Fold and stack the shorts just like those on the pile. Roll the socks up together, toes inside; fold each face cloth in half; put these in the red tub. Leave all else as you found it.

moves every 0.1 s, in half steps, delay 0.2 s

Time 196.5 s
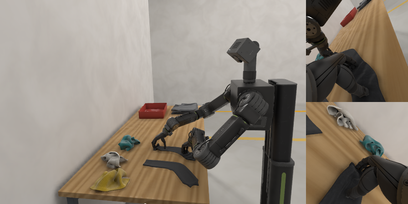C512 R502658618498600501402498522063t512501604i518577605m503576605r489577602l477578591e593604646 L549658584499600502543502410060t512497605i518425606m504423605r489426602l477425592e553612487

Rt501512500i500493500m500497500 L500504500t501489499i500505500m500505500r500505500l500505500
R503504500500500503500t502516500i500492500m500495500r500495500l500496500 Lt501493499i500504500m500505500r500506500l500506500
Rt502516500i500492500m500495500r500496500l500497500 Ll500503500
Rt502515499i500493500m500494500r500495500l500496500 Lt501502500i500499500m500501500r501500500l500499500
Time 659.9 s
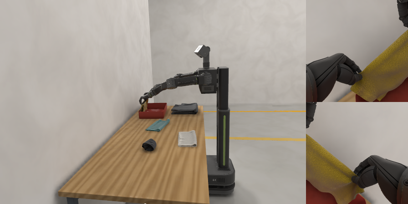C512 R476626870463593507409463516002t514534603i518549605m504549605r489543602l477545591e576574902 L467625823463593507591537483000t513465604i517452606m503453606r490459603l477458592e541567754

R540528493 L539530492
R537532493 L536532492500500497500e500514494
R534534493500500497500 L534534493499500496500e502512496
R531536493499500496500 L534536493499500496500e501512499
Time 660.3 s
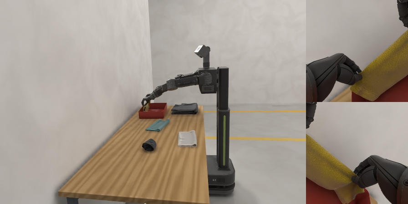C512 R482630869464593507409463517002t514534603i518549605m504549605r489543602l477545591e579577905 L473630822463593507591537483000t513465604i517452606m503453606r490459603l477458592e542569752

R533536494499500496500 L534536493499500496500
R533534494499500496500 L534536493499500496500
R534536493499500496500 L533534491499500496500
R533534494500500494500 L533534491499500496500
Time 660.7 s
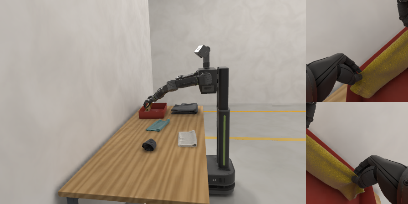C512 R486636868465594506408465517002t514534603i518549605m504549605r489543602l477545591e581580906 L478636822465594506592535483000t513465604i517452606m503453606r490459603l477458592e542571751

R534534493e504508502 L533534491500500494500
R534534493500500494500e504508502 L534534493500500494500
R534534493499500496500 L534534493500500494500
R534534493497500494500 L536534494499500496500
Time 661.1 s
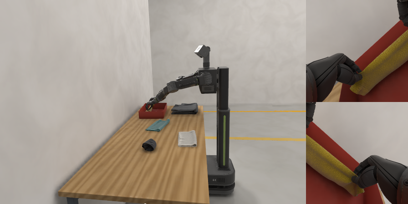C512 R492642867468594506407467517002t514534603i518549605m504549605r489543602l477545591e582582907 L483642820468595506593533483000t513465604i517452606m503453606r490459603l477458592e543574749

R534534493499500493500 L534534493497500494500
R534532493499500493500 L534532493499500493500
R536532492499500493500 L534534493498500491500e503510500
R534530493498500491500 L534532493499500490500
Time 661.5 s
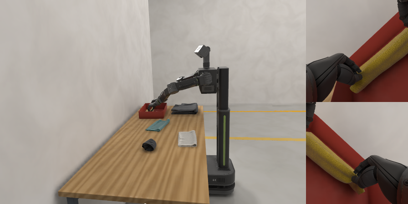C512 R497647866471595505406470517002t514534603i518549605m504549605r489543602l477545591e584584907 L488647820471595505594530483000t513465604i517452606m503454606r490459603l477458592e543577748

R533530494499500490500 L531528493498500491500
R528526496499500490500 L530526494499500493500
R524520494 L524520494499500493500
R517514495499500496500 L519516497
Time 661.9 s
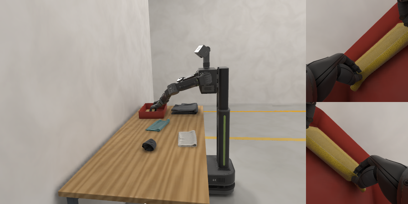C512 R502653865475597505405475517002t514534603i518549605m504549605r489544602l477545591e585586908 L494652819475597504595525483000t513465604i517452606m503454606r490459603l477458592e544579748

R513508496
hold
L504500499
hold
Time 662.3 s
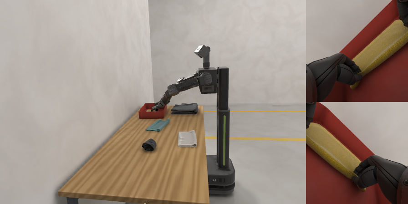C512 R504655864478597504404477518002t514534603i517549605m504549605r489544602l477545591e586587908 L496655818478597504596523483000t513465604i517452606m503454606r490459603l477458592e544580748

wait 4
L502500496
hold
hold
L501498499
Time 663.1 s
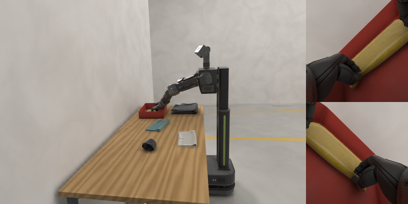C512 R505655864478597504404477518002t514534603i518549605m504549605r489544602l477545591e586587908 L496655818478597504596522483000t513465604i517452606m503454606r490459603l477458592e544580748

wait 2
R504498499500500497500t500509497i500493498 L503498497500500497500t501488496i500509497
R504498499500500494500m500496499 L506498497499500496500t501495498i500505498m500502498r500496500l499497500
R506498497499500493500t500505498i500496498m500497499r500502500l500502501 L506498497499500493500t500504500i500499499m500497499r500491500l499493500
R506498497499500493500t499499500i500500499m500500499r500506500l500506501 L506498497499500493500m500498499r500494499
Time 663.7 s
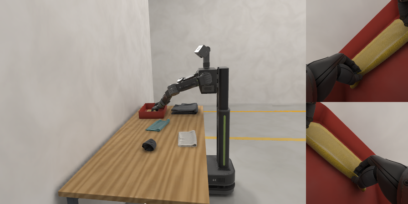C512 R505655864479598504404478518003t514534603i518548605m504549605r489544602l477545591e586586908 L497655818479598504596522483000t513466604i518452606m503454606r490459603l477457592e544579747

R506498497498500491500t498492501i500505500m500504500r500507500l500509500 L506498497498500491500t499510501i500494500m501493500r500490500l500492500
R506498497498498491500t498493501i500503500m500503500r500507500 L506498497498500491500t499507501i500496500m500497501r500496500
R506498497499498490500t498489501i499508500m500507500r500509500l500508500 L507498499498500491500t500508500i500493500m500493500r500491500l500494500
R506498497500500492500t500495500i500503500m500503500r500504500l500504500 L507498499500500492500t500502500i500498500m500498500r500497500
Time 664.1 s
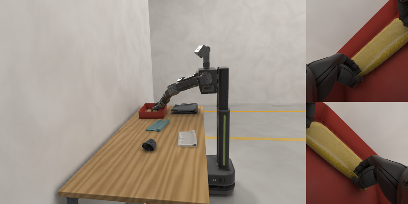C512 R506655864483599503403483518011t513528604i518552605m503552605r489550602l477553592e586586908 L497655818483599503597517482013t512473605i518448605m503448605r490449602l477449592e544578747

R507498496500500492500t500493500i500506500m500506500r500507500l500507500 L507498499500500492500t500505500i500494500m500493500r500493500l500493500
R509498498498500491500t500498500i500502500m500502500r500503500l500503500 L506498497500500492500t500502500i500498500m500498500r500498500l500496500
R509498498498500491500t500494500i500506500m500506500r500507500l500507500 L506498497498500491500t500507500i500494500m500493500r500493500l500492500
R507496499498500491500t500498500i500502500m500502500r500502500l500502500 L506498497498500491500t500502500i500499500m500499500r500498500l500497500
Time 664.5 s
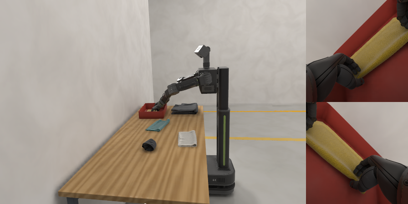C512 R507655864488599502402488517024t512521604i518557605m503557605r489557602l476559592e585584908 L498655818488599503598512482023t512478604i518443605m503443605r489443602l477442592e543578747

R506494497499500493500t500496500i500504500m500504500r500504500l500504500 L509494498498500491500t500505500i500496500m500495500r500495500l500495500
R507490496499500493500 L509490498499500493500t500502500i500498500m500498500r500499500l500498500
R509488498500500492500t500497500i500503500m500503500r500503500l500503500e492482500 L509488498499500493500t500503500i500496500m500497500r500497500l500497500e497484503
R509488498499500490500m500502500r500502500 L509488498498500491500i500498500
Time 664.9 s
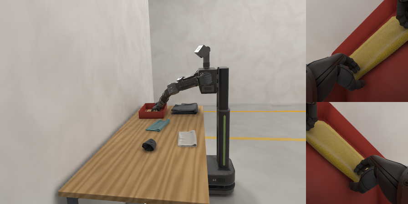C512 R508655864492600501402492518031t512518604i518561605m503561605r489562602l476563592e585583908 L499654817492600501598508482031t512482604i518439605m503439605r489438602l477437592e543577747

R509488498499500490500m500502500 L509488498499500490500t500502500i500498500m500498500r500498500l500498500
R509484498498500491500i500501500r500501500 L509486498499500490500
R509478498 L509478498r500499500
R507468499499500496500 L507470499499500496500
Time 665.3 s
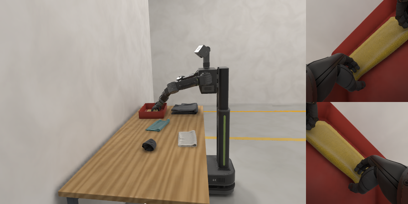C512 R509653863497600501402497518035t512516604i518563605m503564605r489564602l476565592e584581908 L500653817497600501598503482035t512484604i518437605m503437605r489436602l477435592e543574747

R504462499 L504462499
R504460499500500497500 L504458499
R504458499 L504458499500500497500
R503456497 L503456497
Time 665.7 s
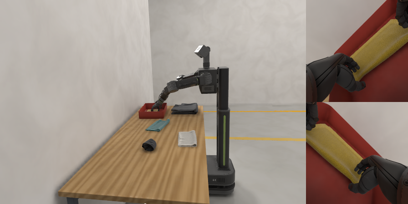C512 R510648863499600500402499518036t512516604i518564605m503564605r489564602l476565592e584578910 L501648817499600500598501482035t512485604i518437605m503436605r489436602l477434592e542571746

R503450497 L503450497e498468491
R504442499 L504442499500500500500e498466491
R504436499501500501500 L504436499500500503500e497460494
R504434499500500503500e504466510 L504434499
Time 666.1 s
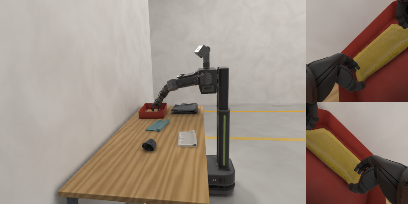C512 R510641863500600500402500518036t512516604i518564605m503564605r489564602l476565592e584575911 L501640817500600500598500482035t512485604i518437605m503436605r489436602l477434592e542567744

R504432499e502466509 L504432499501500504500
R504432499500500503500e502464509 L504432499
R504432499 L506434497
R504436499501500504500 L504436499500500503500
